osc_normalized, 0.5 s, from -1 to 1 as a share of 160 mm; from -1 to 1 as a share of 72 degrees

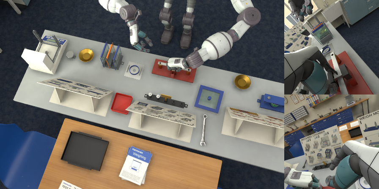R 741 -50 267, 9 79 -60, 98 -18 -9, 9, tips 21 37 153, 23 79 155, 9 54 92. L 770 128 92, 3 -4 -100, -6 100 -5, 16, tips 21 -33 152, 23 -82 153, 9 -56 79. Base. Camera 1622 269 1933, -32 -15 -94, -28 96 -6

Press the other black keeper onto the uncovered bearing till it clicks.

[0.000, 0.000, 0.000, 0.000, 0.000, 0.000, 0.85, 0.000, 0.000, 0.000, 0.000, 0.000, 0.000, 0.000, 0.000, 0.000, -0.003, -0.004, 0.149, 0.000, 0.000, 0.000, 0.98, 0.000, 0.000, 0.000, 0.000, 0.000, 0.000, 0.000, 0.000, 0.000, 0.000, 0.000, 0.000]
